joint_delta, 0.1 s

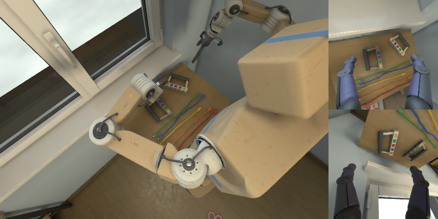R joints 84 34 -73 83 -80 -5 10, 501 -200 301, 24 30 -93, -61 79 10, 126, tips 0 -74 146, 0 74 147. L joints 79 35 -74 119 -79 -28 -106, 439 138 299, 46 -30 -84, -10 -95 29, 126, tips 0 75 146, 0 -74 147. Torso joints 612. Base. Camera 38 346 1061, 33 -21 -92, -58 -81 -2

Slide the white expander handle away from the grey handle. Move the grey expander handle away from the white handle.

R507500503502494503503500t500500500i500500500 L508500504502494507505500 T475 B500500500
